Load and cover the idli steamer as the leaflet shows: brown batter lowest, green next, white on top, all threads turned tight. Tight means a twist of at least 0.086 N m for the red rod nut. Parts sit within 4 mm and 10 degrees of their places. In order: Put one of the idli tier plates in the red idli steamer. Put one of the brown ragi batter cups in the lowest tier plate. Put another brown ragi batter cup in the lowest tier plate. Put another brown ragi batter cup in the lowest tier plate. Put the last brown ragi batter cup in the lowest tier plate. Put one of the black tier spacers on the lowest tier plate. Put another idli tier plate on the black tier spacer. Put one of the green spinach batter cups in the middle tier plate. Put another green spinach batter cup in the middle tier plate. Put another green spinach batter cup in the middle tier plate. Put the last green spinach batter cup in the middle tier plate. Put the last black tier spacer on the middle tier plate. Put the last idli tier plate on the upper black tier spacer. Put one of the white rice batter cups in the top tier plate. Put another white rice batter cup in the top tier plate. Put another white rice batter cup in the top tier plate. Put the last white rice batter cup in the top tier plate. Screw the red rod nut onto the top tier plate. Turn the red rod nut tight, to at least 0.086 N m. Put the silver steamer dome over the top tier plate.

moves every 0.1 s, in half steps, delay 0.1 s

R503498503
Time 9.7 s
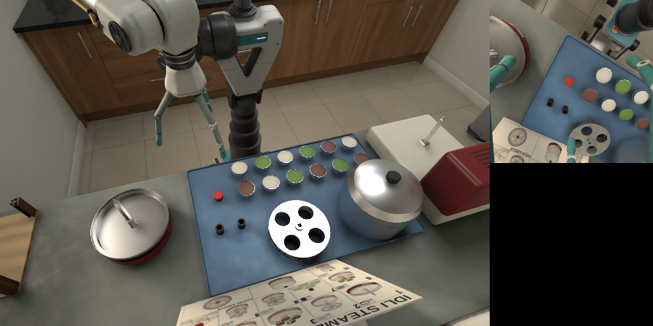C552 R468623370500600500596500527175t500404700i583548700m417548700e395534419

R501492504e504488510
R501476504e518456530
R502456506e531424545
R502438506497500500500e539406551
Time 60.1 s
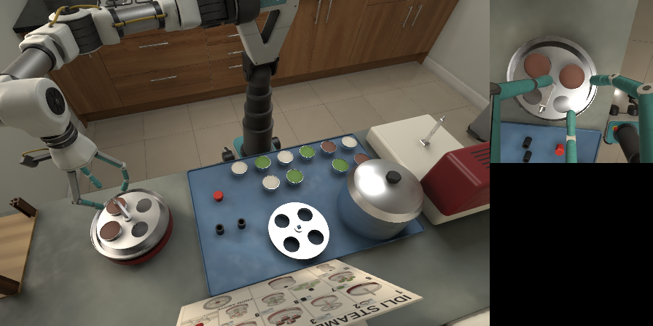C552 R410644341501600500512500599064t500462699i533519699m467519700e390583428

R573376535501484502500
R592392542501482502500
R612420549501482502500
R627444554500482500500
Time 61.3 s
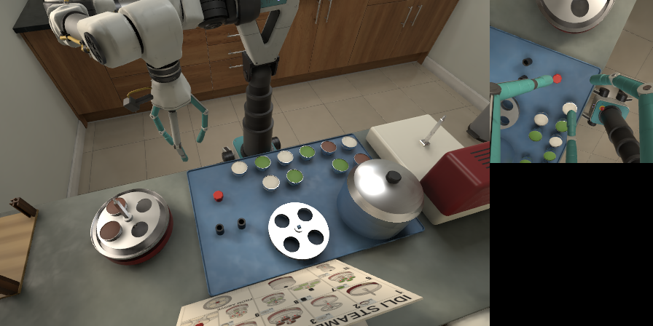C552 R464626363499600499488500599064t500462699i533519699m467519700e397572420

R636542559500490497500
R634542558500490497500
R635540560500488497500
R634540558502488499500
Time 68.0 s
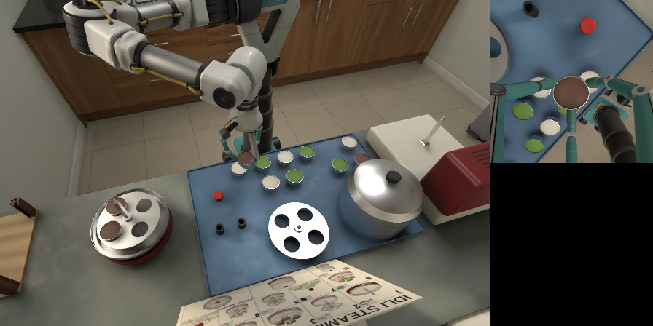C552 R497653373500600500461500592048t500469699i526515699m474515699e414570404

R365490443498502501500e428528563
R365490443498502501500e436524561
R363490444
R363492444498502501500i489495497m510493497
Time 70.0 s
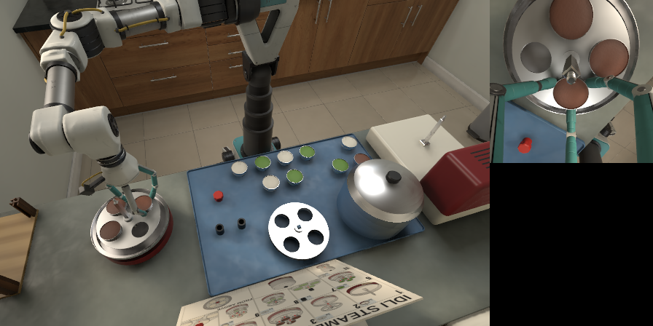C552 R426664342500600500465500594048t500469699i526515699m473515699e392584425

Rt500506499i492496499m508496499
Rt500502500i497499500m503499500
Rt500499500i501500500m499500500
Rt500498500i501500500m499500500
Rt500498500i502501500m498500500
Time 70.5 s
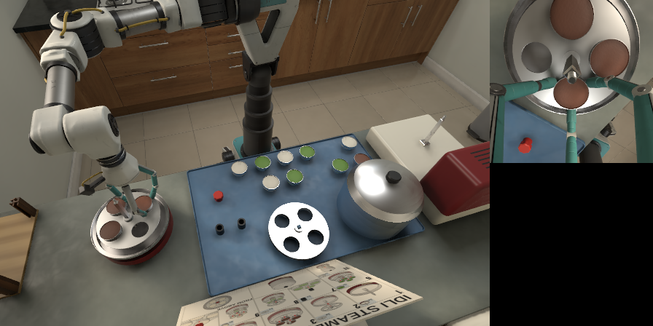C552 R427664342500600500465500594051t500468699i527516699m472516700e392584425

Rt500498500m498501500
Rt500495500i505503500m495503500
hold
hold
Rm499501500
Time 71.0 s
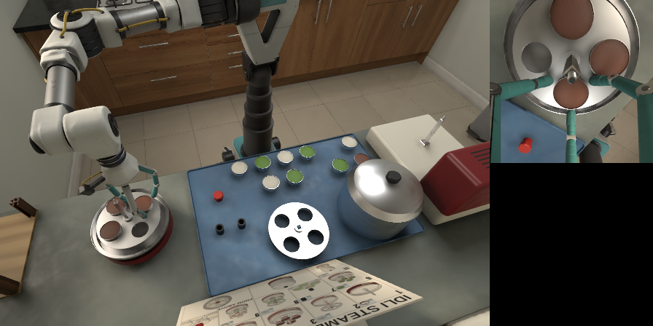C552 R427664342500600500465500594062t500462699i532519699m467518699e392584425

hold
R501484504i501500500
R504470505
R514450507
R532440512t500499500i501501500m499501500
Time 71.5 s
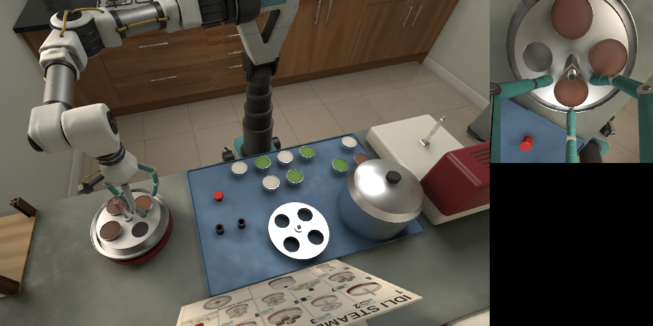C552 R427661342500600500465500594063t500462699i533519699m467519699e392583425

R564440521
R596448530500498500500
R624456538
R638466542e529472466
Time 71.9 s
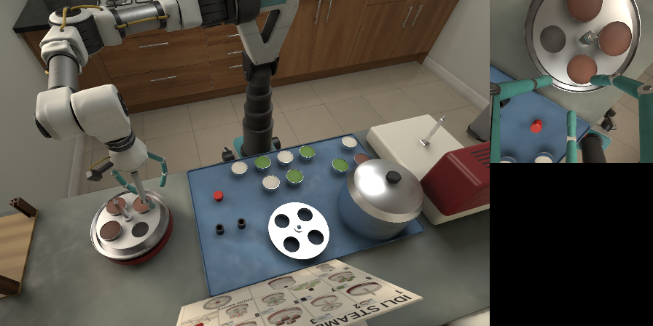C552 R437653345500600499464501593065t500461699i533520699m466519699e392582424

R642472543
R643474545500498500500
R644476546
R644480546502498499500
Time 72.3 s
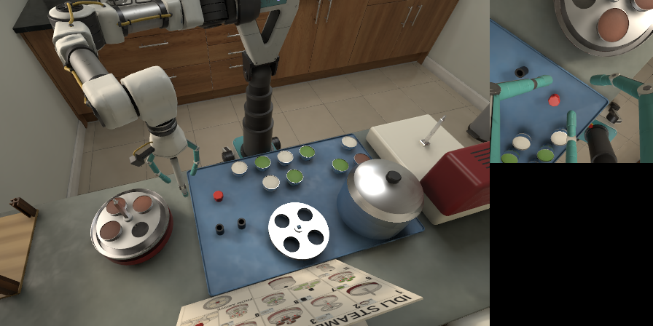C552 R459649351500600499464501593065t500461699i533520699m466520699e398577418

R644482546502498499500e557470447
R646484545e568466444
R646482545502498499500e573464444
R647482547e583464443
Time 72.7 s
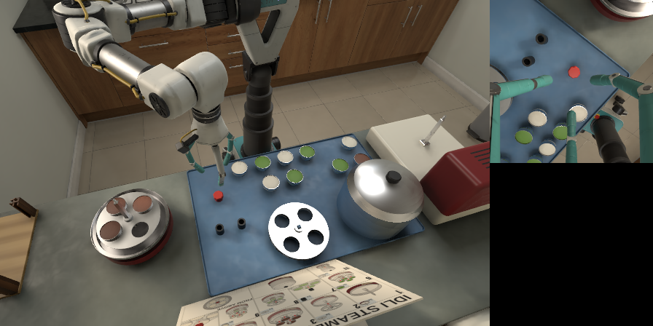C552 R482646358500600500463500593065t500461699i533520699m466520699e407572409

R644484546
R644484546499498498500
R644484546
R644482546499498498500e605472453
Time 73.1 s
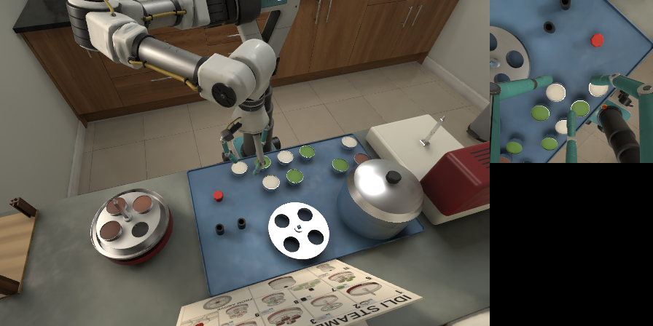C552 R505644365500600500462500592065t500461699i533520699m466520699e421566400

R646484545502498499500e611474456
R646482545502498499500e616472462
R646484545
R644484546499498498500
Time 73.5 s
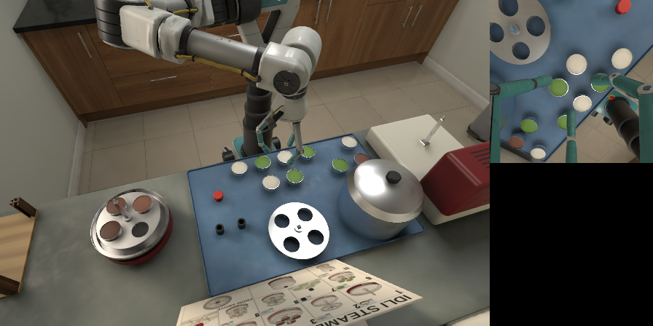C552 R527641371499600500461500592065t500461699i533520699m466520699e440561392

R646486548499498498500
R646486548
R646490545499498498500e631490492
R646496545e633496498
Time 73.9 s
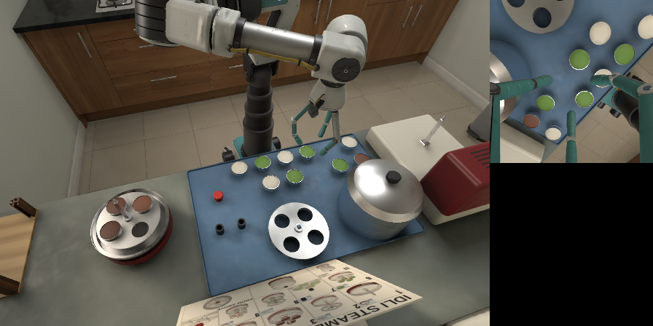C552 R550639378499600500460500592065t500461699i533520699m466520699e460557388

R644504546500496500500e636504503
R644516546e635512509
R640530545
R636546543500498497500
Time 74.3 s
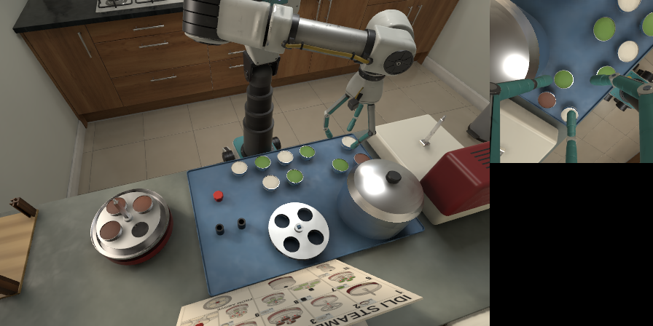C552 R573641384499600500459499591065t500461699i533520699m466520699e483557388

R622570539
R607588534499498498500
R579602527499498498500
R554602519
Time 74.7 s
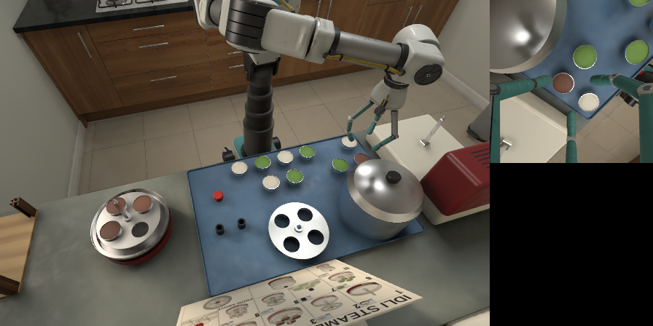C552 R592652390499600501458499591065t500461699i533520699m466520699e503563391

R529586512
R514564507499498498500
R505538503
hold
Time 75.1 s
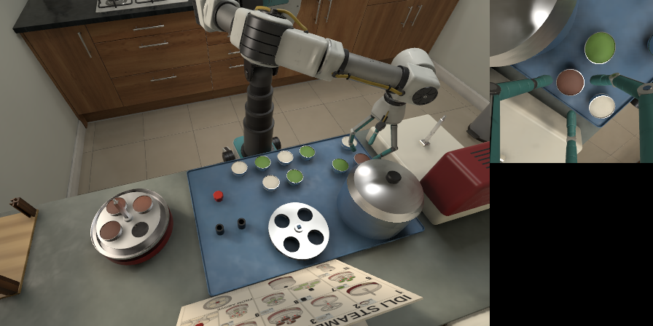C552 R597665391499600500457499590065t500461699i533520699m466520699e511572392

hold
hold
hold
R501508504
R501520504
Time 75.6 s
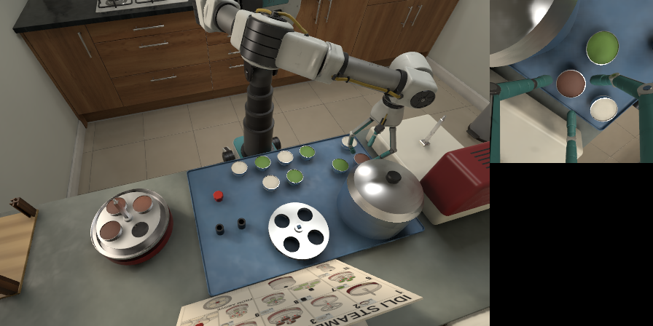C552 R598667391500600500457500590065t500461699i533520699m466520699e511573392

R501538504
R501548502t500502500i499499500m502499500
R501548502t500504499i495497499m505497499
R501538502t500502500i499499500m501499500
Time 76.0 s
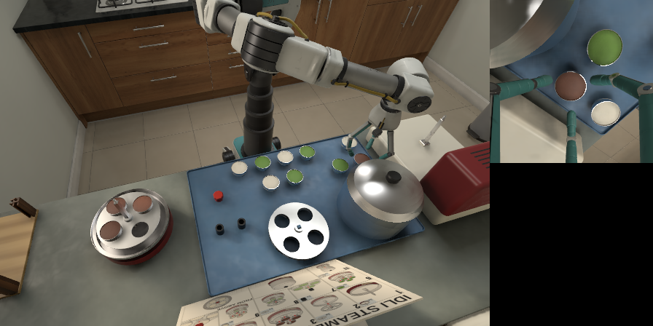C552 R598672392500600500457500590064t500461699i533519699m467519699e512576392

R500524503
hold
hold
Rt500502500i498499500m502499500
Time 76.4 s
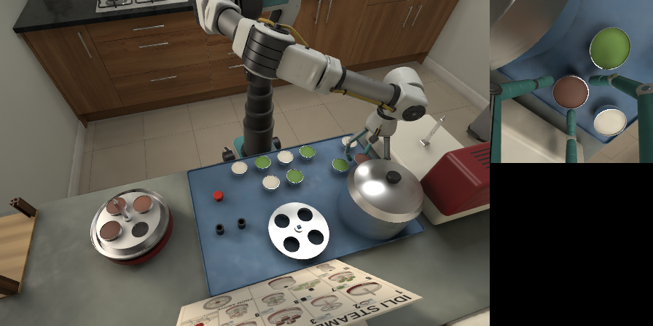C552 R598677392500600500457500590061t500463699i532518699m468518699e512579392

Rt500505500i496498500m504498500
hold
Rt500505500i496498500m504498500
Rt500499500i496498500m504498500
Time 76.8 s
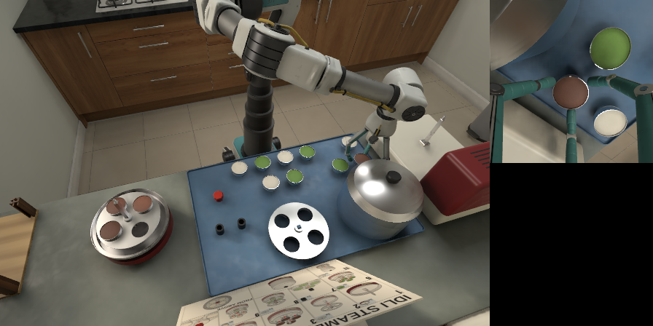C552 R598677392500600500457500590054t500467699i529517699m471517699e512579392

Ri496497500m504498500
Rt500503499i497498499m503498499
Rt500509499i492496498m508495498
Rt500511498i490494497m510494497
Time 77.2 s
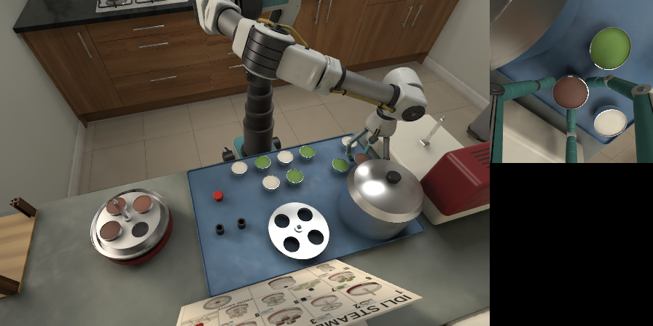C552 R598677392500600500457500590050t500468699i527515699m473515699e512579392

Rt500509498m511494497
Ri490493497
hold
Rt500507499
hold
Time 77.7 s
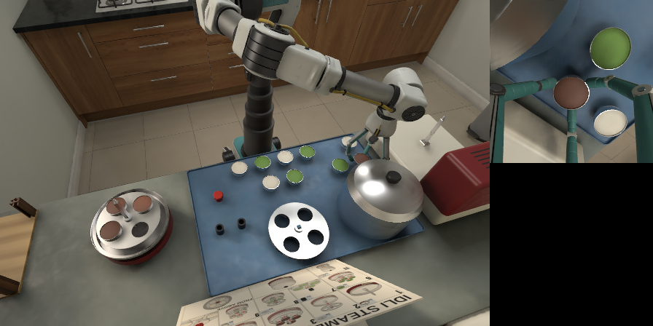C552 R598677392500600500457500590048t500469699i526515699m474516699e512579392

hold
R501484504
R500468503
R498440501499498498500
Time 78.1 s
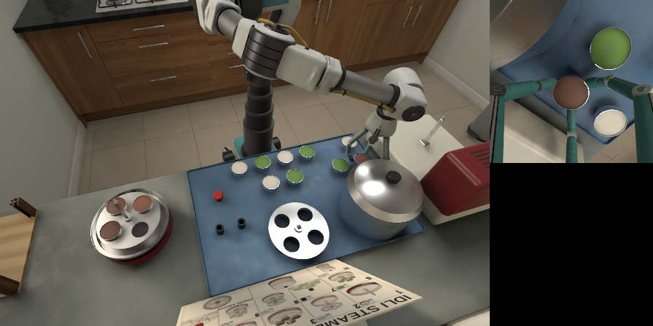C552 R598677392500600500457500590048t500469699i526515699m474516699e512579392

R493416501500496500500
R478392493500494500500i490495498e466440498
R461380486500492500500e452432494
R434384476500490500500
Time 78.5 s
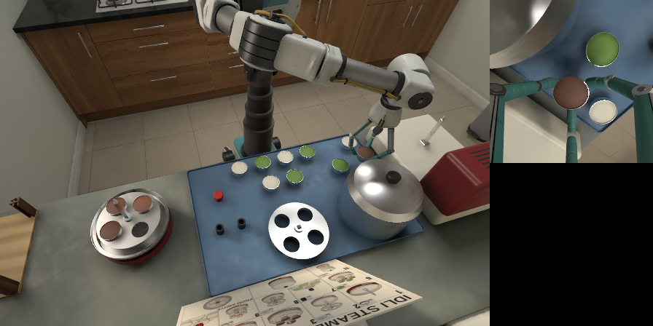C552 R597666391500600500455500589048t500469699i526515699m474516699e509573391

R411396469500488500500
R391416460501488502500
R381434455501488502500
R371452450501490502500
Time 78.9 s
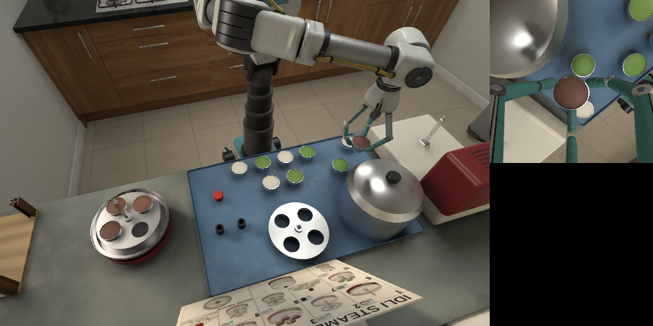C552 R584649386501600499450501587048t500469699i526515699m474516699e495562389

R369466450501490502500
R365478448501490502500e370492494
R365488448500490500500
R365496448498492501500
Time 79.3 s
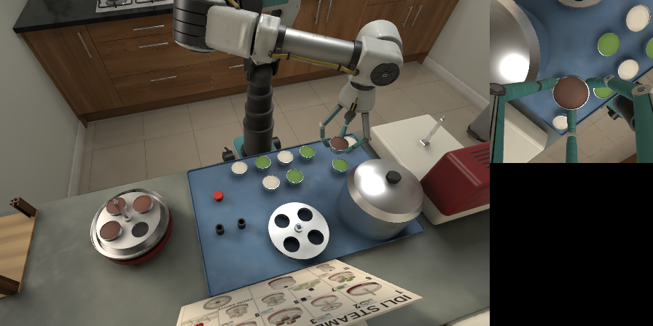C552 R564643378501600500445500584048t500469699i526515699m474516699e475560387

R365500448498492501500
R365504448500492503500
R365504448501492502500t500508498i489495497m510495497
R363506450501492502500
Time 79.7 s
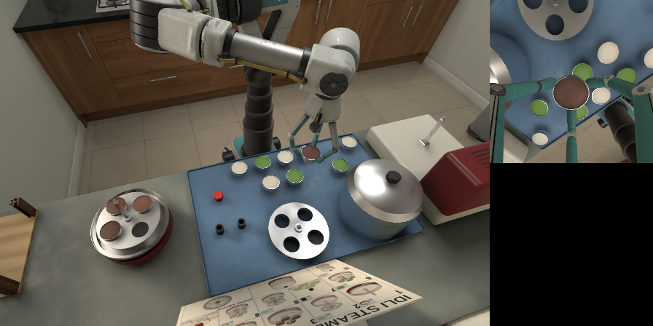C552 R542643369501600500441501581048t500469699i526515699m474516699e455561388

R363506450501492502500e386520531
R363506450498490501500
R365504448498490501500
R365504448498492501500
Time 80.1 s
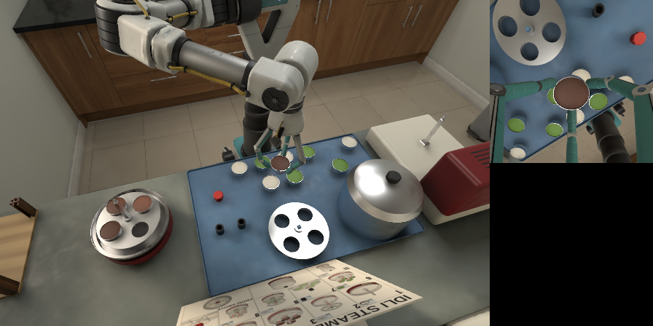C552 R520644361501600500437500578048t500470699i526516699m474516699e436564392

R365506448500492503500
R365506448500492503500
R365506448501492502500m511495498e425526542
R365504448500492500500e431524542
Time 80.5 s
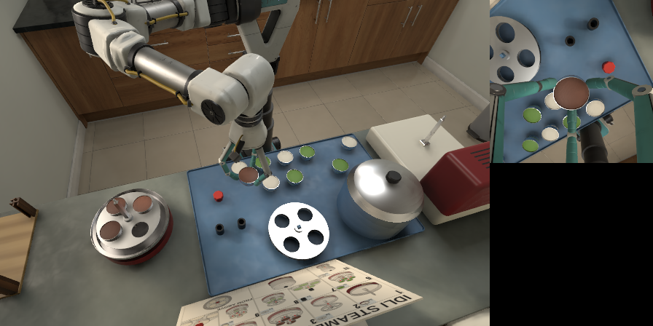C552 R498645352501600500434500575048t500470699i526516699m474516699e422569399

R363504447498492501500e438520541
R365506448498492501500e447524536
R363506450498492501500e454522532
R363508450498492501500e458522531
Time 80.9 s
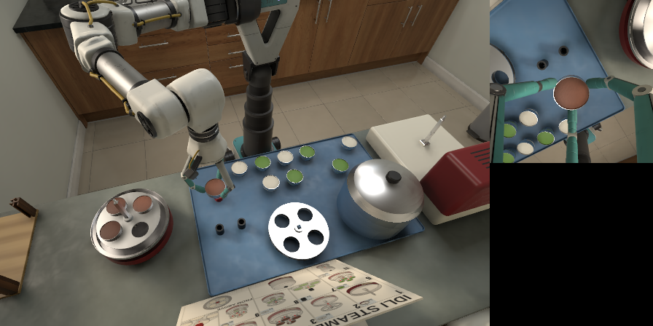C552 R476647343501600500430500572048t500470699i526516699m474517699e412572405

R363508450498492501500e466516527
R365510448498490501500
R367512449500490500500
R369518450498490501500
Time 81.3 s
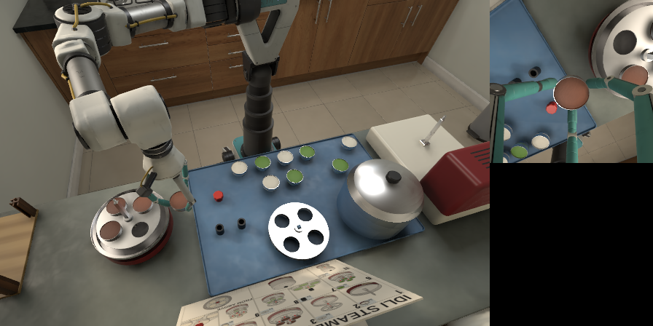C552 R455648335501600500427500569048t500470699i526516699m474517699e405575410

R374524453498492501500
R395532462498492501500
R421538473
R454544484
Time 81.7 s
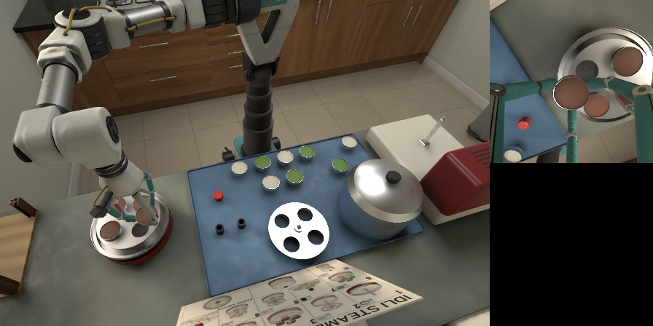C552 R434652327501600500424500565048t500470699i526516699m474517699e404578411

R478546493
R494544500
R500538503
R501526504m512495498
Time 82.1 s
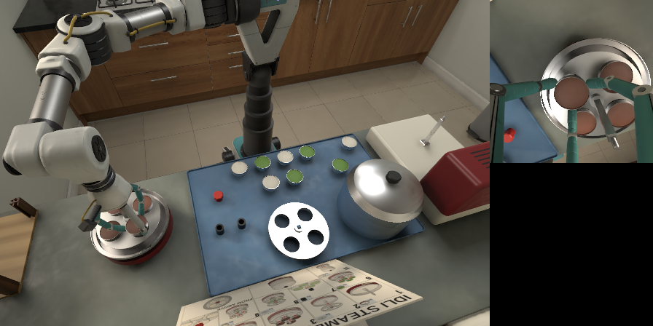C552 R428660324501600500423500564048t500470699i526516699m474517699e404580411

hold
hold
hold
hold
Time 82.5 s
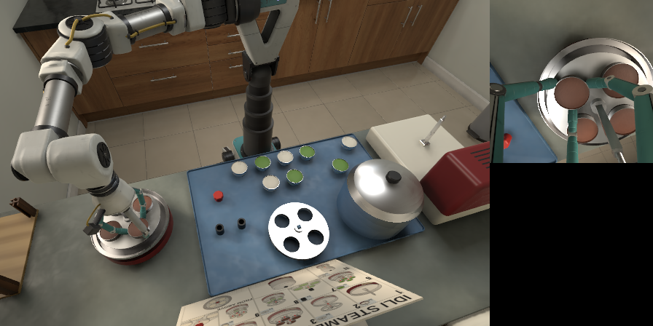C552 R428664324500600500423500564048t500470699i526516699m474517700e403581411

Rt500505499i492496498m509496498
Rt500502500i497499500m503499500
Rt500499500i501500500m499500500
Rt500499500i501501500m499501500
Rt500498500i501501500m498501500
Rt500498500i502501500m498501500
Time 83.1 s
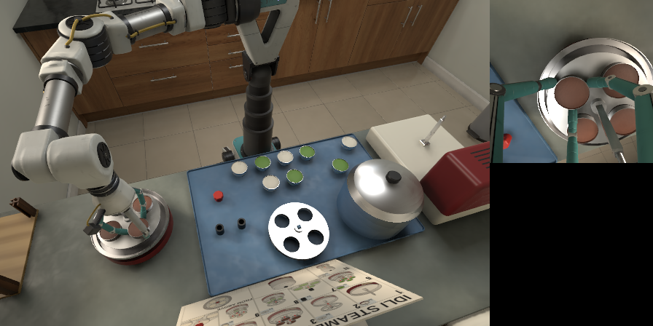C552 R428664324500600500423500564053t500468699i528518699m473518700e403581411

Rt500495500i504502500m495503500
Rt500495500i505502500m495502500
Rm496500500
hold
Rt500499501i501500500
R503486503
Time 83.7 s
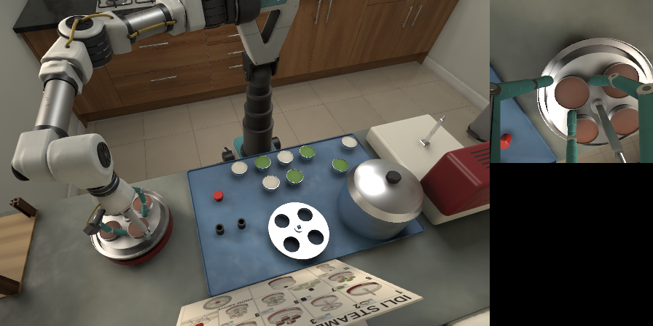C552 R428664324500600500423500564063t500463699i532519699m467519700e403581411

R503472503
R508454503
R519442507t500503500i498499500m503498500
R548450509t500509500i493496500m508495500e513480491
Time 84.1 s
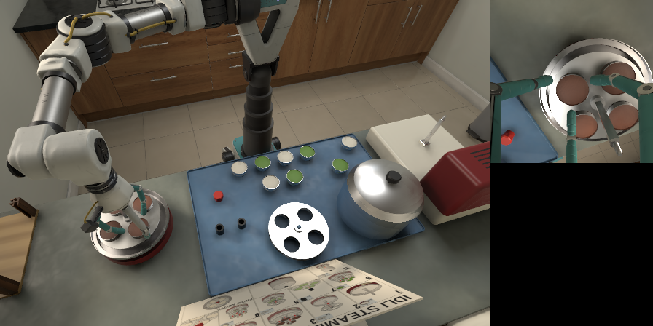C552 R429660324501600500423501564063t500462700i533519699m467519700e403581411

R580466512t500513500i490494500m511494500
R611486514t500501499i495497500m501499499
R629502517t500506498i494496498m507496498
R638514520t500503500i499499500m503498500
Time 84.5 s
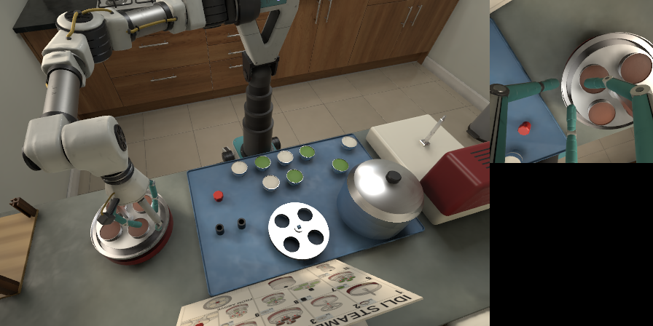C552 R441655326500600500423500564046t500470699i525514699m475515699e406578409

R640522521t500504501i497498501m503498501
R640528521t500499501i499500501m500500501e554496458
R636532519t500505498i492495498m507496498
R622538518t500501500i499500500m501500500
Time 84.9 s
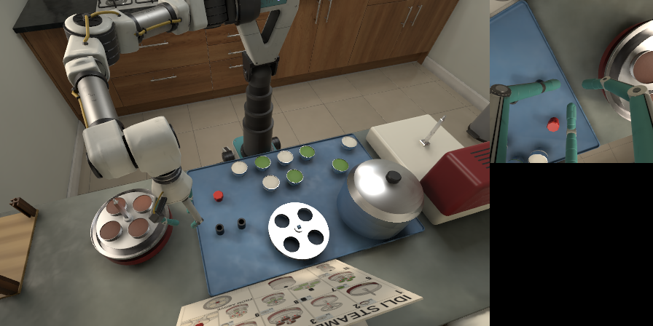C552 R463659328500600500423500564038t500474700i522513699m479512700e413577403

R602544517
R571542512i503502501m496502501
R545536509
R524522506m499500500
